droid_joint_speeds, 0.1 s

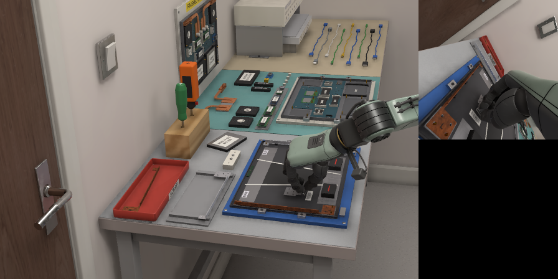R joints -17 -5 94 -47 -71 40, 516 -31 30, -7 -43 -90, 92 -38 11, 0, tips 20 48 149, 31 65 150, 9 65 150, -13 51 68. Torso joints 827. Base. Camera 883 1237 753, -11 -90 -42, -99 14 -5

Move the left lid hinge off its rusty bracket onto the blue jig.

[0.02, 0.01, -0.03, 0.00, 0.03, 0.01, 1.00, 0.000, 0.000, 0.000, 0.000, 0.000, 0.000, 0.000, 0.000, 0.000, 0.000, 0.000, 0.000, 0.000, 0.000, 0.000, 0.00]
